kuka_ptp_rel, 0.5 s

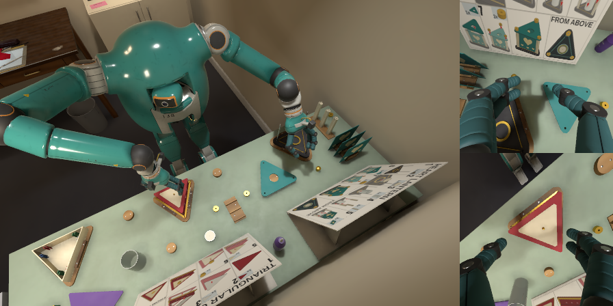R joints 121 63 -117 117 104 -56 12, 406 -174 116, -2 2 -100, 56 83 1, 97, tips 0 -57 145, 12 56 147, -12 57 146. L joints 39 50 -4 116 40 -98 126, 537 336 158, 58 5 -82, 9 -100 0, 51, tips 0 35 146, 12 -33 147, -12 -34 147. Torso joints 466. Base. Camera 831 -95 886, -49 22 -85, 48 88 -5

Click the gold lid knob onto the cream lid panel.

R: PTP_REL {A1 2.18, A2 19.69, A3 -2.38, A4 8.42, A5 -3.87, A6 7.51, A7 15.17}
R: GRIP(96.6)
L: PTP_REL {A1 19.85, A2 9.77, A3 -9.84, A4 -23.24, A5 20.22, A6 -7.31, A7 -7.68}
L: GRIP(32.8)
L: SET_thumb({thumb_x 0.0, thumb_y -2.5, thumb_z -0.9})
L: SET_index({index_x 0.0, index_y 2.4, index_z -0.9})
L: SET_middle({middle_x 0.0, middle_y 2.4, middle_z -0.8})
